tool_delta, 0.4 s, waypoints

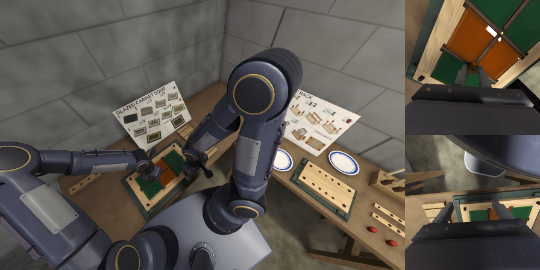R -30 634 240, 0 100 0, -71 0 -70, 91. L -259 732 244, 0 100 1, 97 0 -24, 25. Base. Camera 768, 0 81 58, 100 0 0

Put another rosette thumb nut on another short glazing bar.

R500500500 L500500497500500502509
